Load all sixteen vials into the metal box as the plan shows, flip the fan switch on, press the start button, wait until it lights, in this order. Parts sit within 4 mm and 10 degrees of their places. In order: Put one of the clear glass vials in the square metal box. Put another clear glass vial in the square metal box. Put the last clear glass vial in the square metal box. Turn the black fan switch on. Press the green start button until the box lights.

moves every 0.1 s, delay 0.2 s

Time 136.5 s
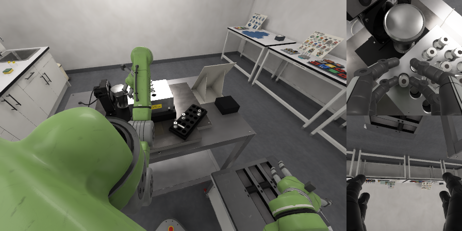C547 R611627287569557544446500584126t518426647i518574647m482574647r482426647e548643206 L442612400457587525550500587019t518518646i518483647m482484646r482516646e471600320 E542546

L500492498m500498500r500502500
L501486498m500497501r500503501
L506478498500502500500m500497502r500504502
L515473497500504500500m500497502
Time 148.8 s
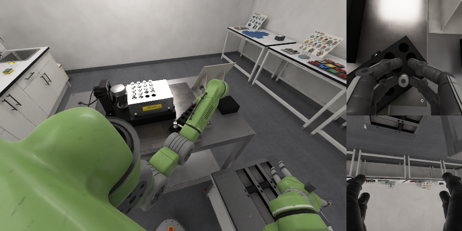C547 R611627287569557544446500584126t518426647i518574647m482574647r482426647e547643206 L540640401486587548596500529008t518513645i518489645m482483647r482515646e506614313 E542546

L489453499500497500500m500503500
L478447500500494500500
L465449501500491500500m500504500r500498500
L454456502500488500500
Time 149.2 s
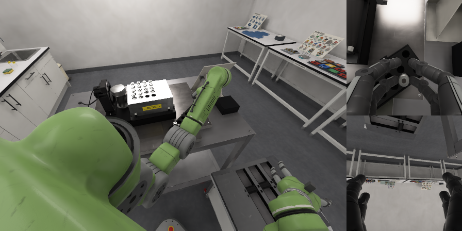C547 R611627287569557544446500584126t518426647i518574647m482574647r482426647e547643206 L537624401485587548595500531012t518514646i518486646m482483647r482517647e506607315 E542546

L446463503500485501500r500497499
L442469503499483501500m500503499r500496499
L440474503499483500500
L438479503500483500500r500495498
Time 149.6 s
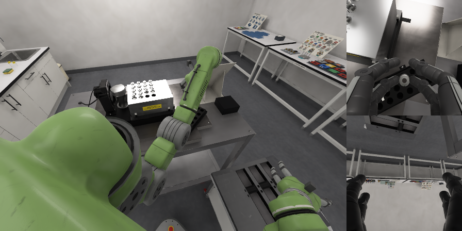C547 R611627287569557544446500584126t518426647i518574647m482574647r482426647e547643206 L518606402476586544588499548013t518515646i518485647m482484648r482517648e502596318 E542546

L436484503500482501500m500504498
L436489503500482501500
L436493503500482501500
L439498502500483501500r500495498
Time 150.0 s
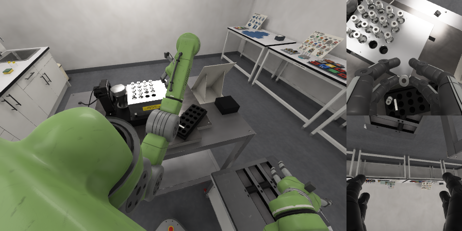C547 R611627287569557544446500584126t518426647i518574647m482574647r482426647e547643206 L491598404466587537573499568013t518515646i518485647m482484647r482516647e492589321 E542546

L446502501500485500500
L458507501500488500500m500505498
L470511500500491501500r500495498
L482512499500495501500
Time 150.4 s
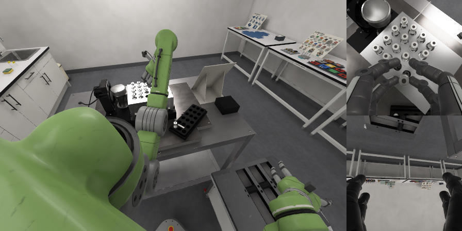C547 R611627287569557544446500584126t518426647i518574647m482574647r482426647e548643206 L467599405459587528556499583013t518515646i518485647m482484647r482516647e483587324 E542546

L492512498500498501500
L498508498r500494498
Lm500506498
hold
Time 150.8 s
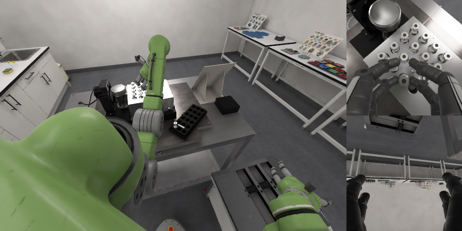C547 R611627287569557544446500584126t518426647i518574647m482574647r482426647e548643206 L460604405457587525550500587013t518515646i518485647m482484647r482516647e480591325 E542546

hold
hold
hold
Lr500493498
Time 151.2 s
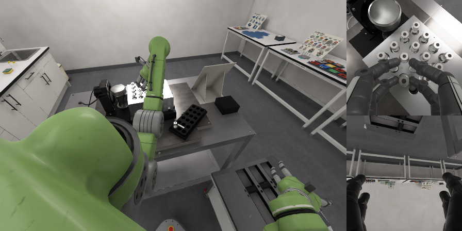C547 R611627287569557544446500584126t518426647i518574647m482574647r482426647e547643206 L460605405457587525550500587013t518515646i518485647m482484647r482516647e480592325 E542546

Lm500507497
hold
hold
Lm500507498
hold
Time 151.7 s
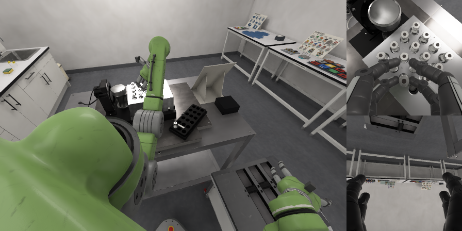C547 R611627287569557544446500584126t518426647i518574647m482574647r482426647e547643206 L460605405457587525550500586013t518515646i518485647m482484646r482516647e480592325 E542546

L500501497r500492498
L501505497
L501510498
L500513498m500508498
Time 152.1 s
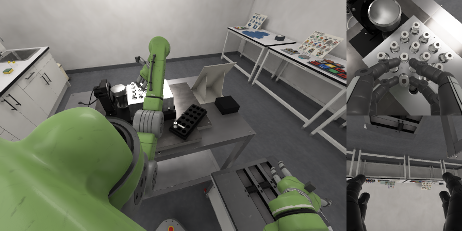C547 R611627287569557544446500584126t518426647i518574647m482574647r482426647e548643206 L460605405457587525550500586013t518515646i518485647m482484646r482516647e480592325 E542546

L500513498
L500511498
L500506498
Lr500492497
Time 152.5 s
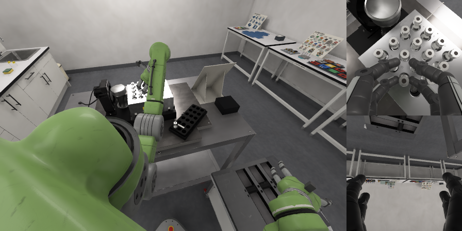C547 R611627287569557544446500584126t518426647i518574647m482574647r482426647e547643206 L460610405457587525550500586013t518515646i518485647m482484647r482516647e479596324 E542546

hold
hold
Lm500509497
Lt500504500i500496500m500505497r500495497
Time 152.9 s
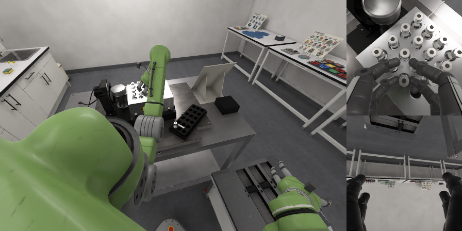C547 R611627287569557544446500584126t518426647i518574647m482574647r482426647e548643206 L460612405457586525550500586013t518515646i518485647m482484647r482516647e479597323 E542546

Lt500507500i500493500m500501497r500500497
L500498499m500499498r500501498
Lt500504500m500498498r500502498
L500496498i500498500m500498499r500502499
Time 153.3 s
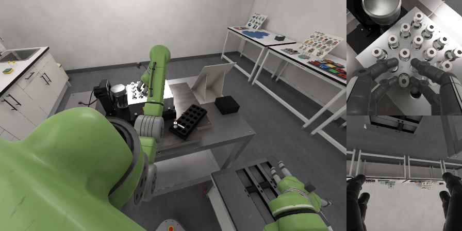C547 R611627287569557544446500584126t518426647i518574647m482574647r482426647e547643206 L460612405457587525550500586022t518519646i518481647m482484646r482516645e479597323 E542546

L500491498m500497500r500502500
L502484497m500496502r500504502
L508478492500504500500
L517477486500509500500
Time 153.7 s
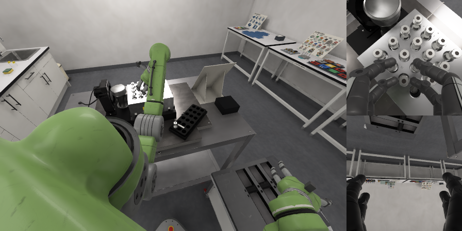C547 R611627287569557544446500584126t518426647i518574647m482574647r482426647e548643206 L460610405457587525550500586027t518522646i518478647m482481645r482519645e479596324 E542546

L528484477500515500500
L537493470500519500500
Re500499501 L542503467500522500500e509518469
Re500498500 L544512466500523500500e508528471
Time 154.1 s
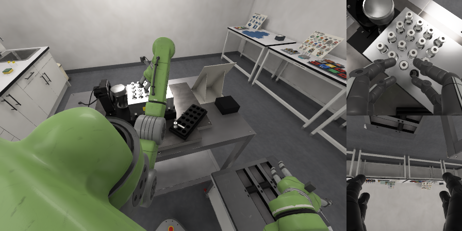C547 R611627287569557544446500584126t518426647i518574647m482574647r482426647e548643206 L469602399461586532564500577028t518522646i518478647m482478646r482521646e482593319 E542546

L545523466499523500500
L543532467499523500500
L539542470499521499500
L534549474499518499500
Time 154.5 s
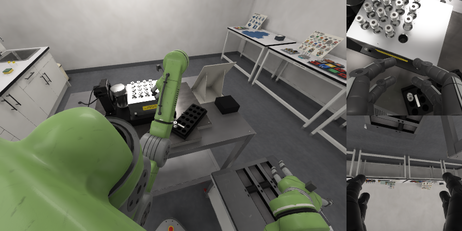C547 R611626287569557544447500585126t518426647i518574647m482574647r482426647e547642206 L488608386473586544585500552028t518522646i518478647m482478646r482521646e485603305 E542546

L525552480499513500500
L516550487499508500500
L507542493499504499500
L502532497
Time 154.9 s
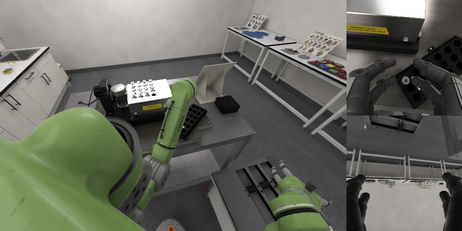C547 R611626287569557544446500584126t518426647i518574647m482574647r482426647e547642206 L501628377484586548595500531028t518522646i518478647m482478646r482521646e484619293 E542546

L500522499
L500514499500500500500
hold
L499501498
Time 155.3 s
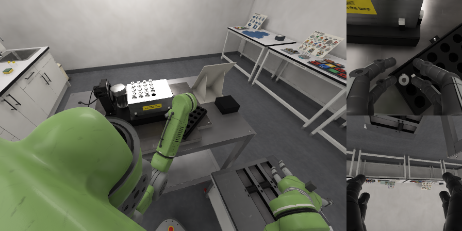C547 R611626287569557544446500584126t518426647i518574647m482574647r482426647e547642206 L503641376486587548596500529028t518522646i518478647m482478646r482521646e482628288 E542546

hold
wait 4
L499500500
hold
hold
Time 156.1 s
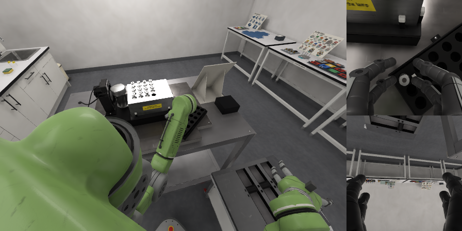C547 R611626287569557544446500584126t518426647i518574647m482574647r482426647e547642206 L503642376486587548596500529028t518522646i518478647m482478646r482521646e482628287 E542546

L500499499
Lt500495500i500505500m500505500r500496500
hold
Lt500495500i500505500r500496500
Lt500499500i500501500m500501500
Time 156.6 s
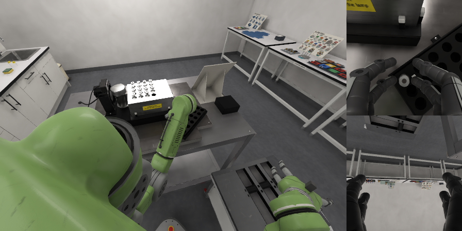C547 R611626287569557544446500584126t518426647i518574647m482574647r482426647e547642206 L503642376486587548596500529024t518520646i518480647m482480646r482520646e482628288 E542546

Lt500497499i500505499m500505499r500495499
Lt500497499
Li500505498
Li500503499r500496499
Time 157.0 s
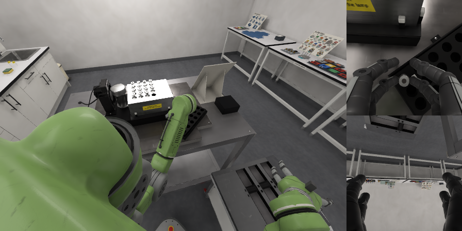C547 R611626287569557544446500584126t518426647i518574647m482574647r482426647e547642206 L503642376486587548596500529015t518516646i518484646m482483646r482517646e482628288 E542546

L500496499t500499500
L500490499
L500483499
L499476499
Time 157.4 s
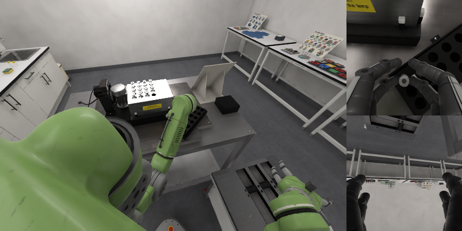C547 R611626287569557544446500584126t518426647i518574647m482574647r482426647e547642206 L503641376486587548596500529009t518514646i518488645m482484646r482516646e482628288 E542546

L497466501500499500500
L494456504500496500500
L488451511500492500500
Re501503503 L480449519500487500500t500502501i500497501m500501500r500498500
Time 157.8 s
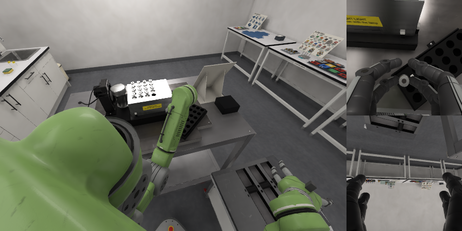C547 R611626287569557544446500584126t518426647i518574647m482574647r482426647e547642206 L502629377485587548595500530009t518513646i518488645m482484646r482516646e483623291 E542546

L473452525500483500500m500502500
L470456529500480500500
L468462531500479500500i500498501r500497500
L467467531501478500500
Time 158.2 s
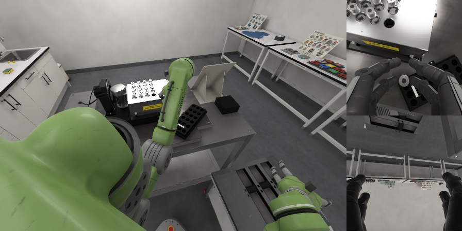C547 R611626287569557544446500584126t518426647i518574647m482574647r482426647e548643207 L493609385476587543587500549012t518515646i518486646m482483647r482517647e486607302 E542546

L468475530501479501500m500503500
L470482528501480501500m500504499r500496499
L473491525501482500500e496481527
Re501500501 L477500521502485500500e496487521
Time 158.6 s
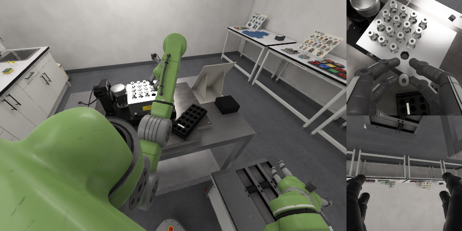C547 R611626287569557544446500584126t518426647i518574647m482574647r482426647e548643206 L479597398464587533568501573014t518515646i518485647m482483647r482516647e486591316 E542546

L483510516502489501500r500496499e497497513
L490518510501493501500m500505498e498508509
Re501500503 L495517504501496500500r500495498e499514506
Re501499502 L498514500e500514502
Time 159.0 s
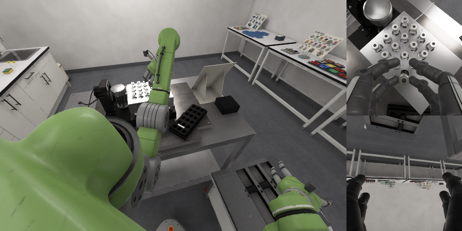C547 R611627287569557544446500584126t518426647i518574647m482574647r482426647e548643206 L470599406457587525552501585014t518515647i518485647m482484647r482516647e484584325 E542546

L500508499
Lr500495498
Lm500505498
hold
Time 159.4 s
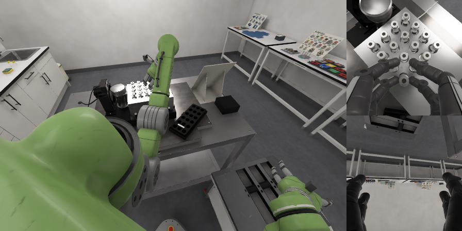C547 R611626287569557544446500584126t518426647i518574647m482574647r482426647e548643206 L469604408457587525550500587014t518515647i518485647m482484647r482516647e484588326 E542546

Lm500506498r500494498
L500499498
L500500498
L500503498
L500507498
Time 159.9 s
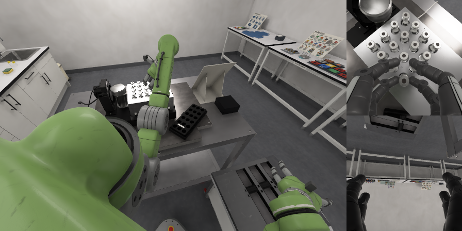C547 R611626287569557544446500584126t518426647i518574647m482574647r482426647e548643206 L469604408457587525550500587014t518515647i518485647m482484647r482516647e484589326 E542546

L500511498m500507498
L500513498r500493498
L500512498
L500509498
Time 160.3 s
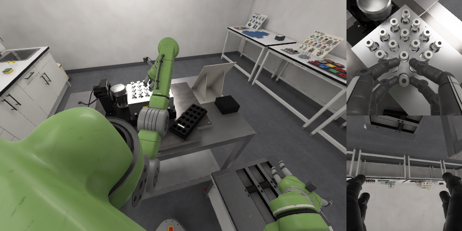C547 R611626287569557544446500584126t518426647i518574647m482574647r482426647e548643206 L469607408457587525550500587014t518515647i518485647m482484647r482516647e484591326 E542546

L500504498
hold
hold
hold
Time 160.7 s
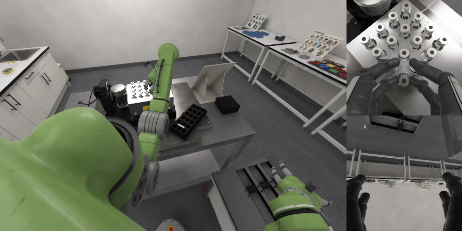C547 R611626287569557544446500584126t518426647i518574647m482574647r482426647e548643206 L469611408457587525550500587014t518515647i518485647m482484647r482516647e484594325 E542546

Lm500508497r500492497
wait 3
Lt500504500i500496500m500504498r500496498
L500498497t500507500i500493500m500500498r500500498
Lm500499498r500502498
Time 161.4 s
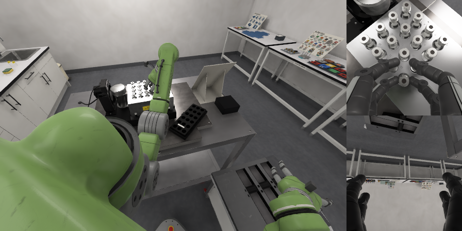C547 R611626287569557544446500584126t518426647i518574647m482574647r482426647e548643206 L469611408457587525550500587014t518515647i518485647m482484647r482516647e484594325 E542546

L500497498m500498498r500502498
L500493499m500497499r500503499
L501487499m500497501r500503501
L506477499m500496502r500504502
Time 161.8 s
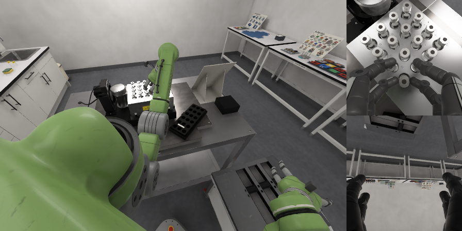C547 R611626287569557544446500584126t518426647i518574647m482574647r482426647e548643206 L469611407457587525550500587027t518522647i518478647m482482645r482518645e483594325 E542546

L513467501501501500500
L524461502502507500500
L534459502504515501500
L541461499506520501500
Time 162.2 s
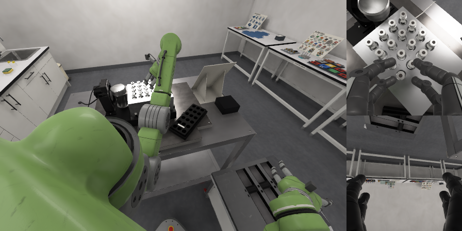C547 R611626287569557544446500584126t518426647i518574647m482574647r482426647e548643206 L473601408457586526551499586028t518522647i518478647m482479646r482521646e485587327 E542546

L545464495506521500500
L548470490506521500500
L549476485506522501500
L550485478506522501500
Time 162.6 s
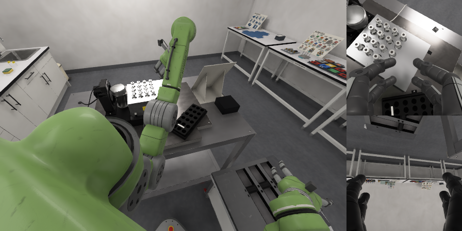C547 R611626287569557544446500584126t518426647i518574647m482574647r482426647e547643206 L491585409466584543573494568028t518522647i518478647m482478646r482522646e491581325 E542546

L548493472506522500500
L546502466506522500500
L542509462506521500500
L536516458505521500500
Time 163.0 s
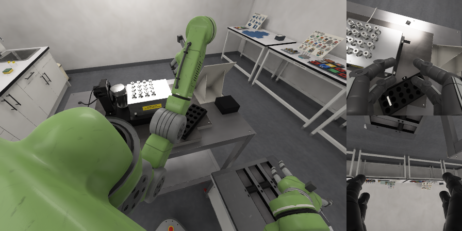C547 R611626287569557544446500584126t518426647i518574647m482574647r482426647e547643206 L512580400482578560591490540028t518522647i518478647m482478646r482522646e497584316 E542546

L531521456505521500500
L527525456505521501500
L524528456505522501500
L521531455505522500500
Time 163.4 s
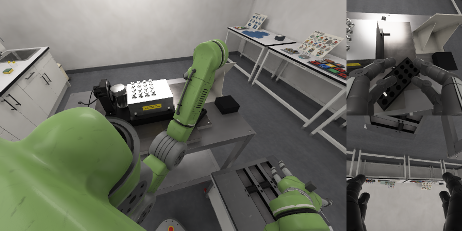C547 R611626287569557544446500584126t518426647i518574647m482574647r482426647e547643207 L528587383502572569599489510028t518522647i518478647m482478646r482522646e497598302 E542546

L518533455505521500500
L515535455504521501500
L513536456505521501500
L512537456505522501500
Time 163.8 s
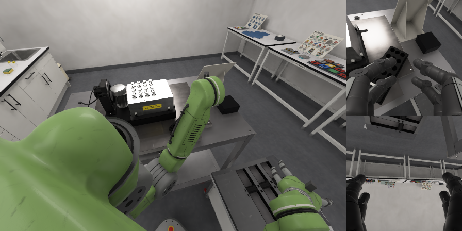C547 R611626287569557544446500584126t518426647i518574647m482574647r482426647e548643207 L538599365523566571597491477028t518522647i518478647m482478646r482522646e490615287 E542546

L510537456505522501500
L508537456505521500500
L507536458504520500500
L505531465503517500500
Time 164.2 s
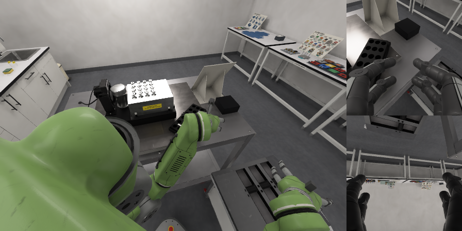C547 R611626287569557544446500584126t518426647i518574647m482574647r482426647e548643207 L544614347544561566585496448028t518522647i518478647m482478646r482522646e476628272 E542546

L504524474503514500500
L503518481502510500500
L502513486502507500500
L501507492501504500500
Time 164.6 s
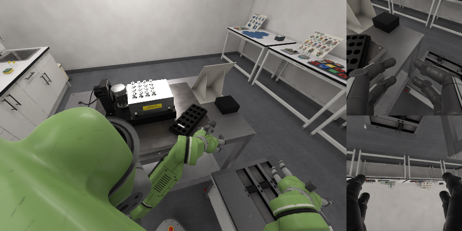C547 R611626287569557544446500584126t518426647i518574647m482574647r482426647e548643207 L547625333558558558571499430028t518522647i518478647m482478646r482522646e461634261 E542546

hold
hold
hold
hold
hold
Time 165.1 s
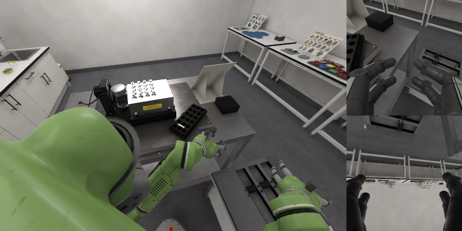C547 R611626287569557544446500584126t518426647i518574647m482574647r482426647e548643207 L547628330560557556568500426028t518522647i518478647m482478646r482522646e457635259 E542546

L499500500
hold
L499500500
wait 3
B497502500
B492505500
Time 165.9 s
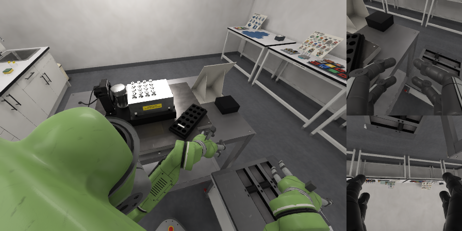C547 R611626287569557544446500584126t518426647i518574647m482574647r482426647e548643207 L547628331560557556568500426028t518522647i518478647m482478646r482522646e457635258 E542546

B486510500
B481514500
B475517500
B470520500
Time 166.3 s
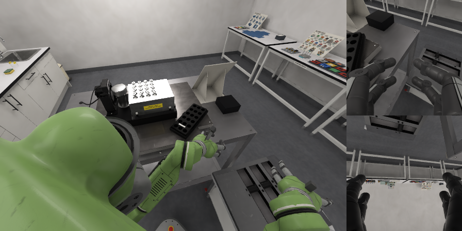C547 R610627287569558544446500584126t518426647i518574647m482574647r482426647e546643207 L546628330560557556568500426028t518522647i518478647m482478646r482522646e455635258 E542546

B464524500
B460528500
B456531500
B452533500
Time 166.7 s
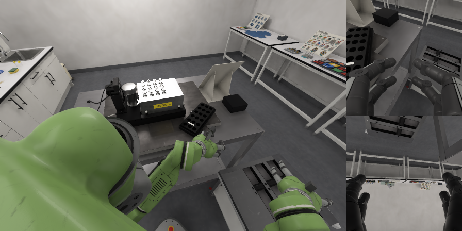C547 R611626287569557544446500584126t518426647i518574647m482574647r482426647e547643207 L546628330560557556568500426028t518522647i518478647m482478646r482522646e456635258 E542546

B448535500
B445538500
B443540500
B442541500
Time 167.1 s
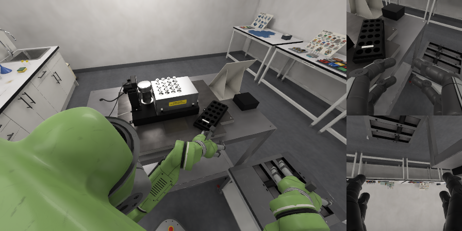C547 R611626287569557544446500584126t518426647i518574647m482574647r482426647e547643207 L547628330560557556568500426028t518522647i518478647m482478646r482522646e456635258 E542546

B440542500
B439542499
B438543499
B438543500
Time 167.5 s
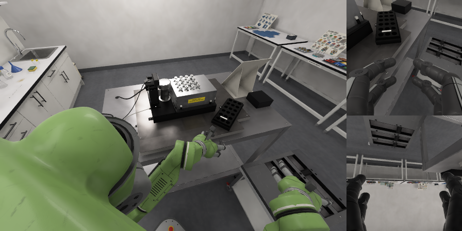C547 R611626287569557544446500584126t518426647i518574647m482574647r482426647e548643207 L547628331560557556568500426028t518522647i518478647m482478646r482522646e457635259 E542546

B439542500
B440541500
B442540500
B444538500
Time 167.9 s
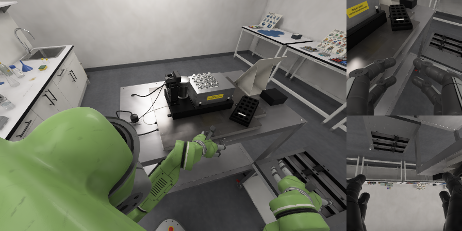C547 R611626287569557544446500584126t518426647i518574647m482574647r482426647e548643207 L547628331560557556568500426028t518522647i518478647m482478646r482522646e457635258 E542546

B447536500
B450534500
B454532500
B459529500
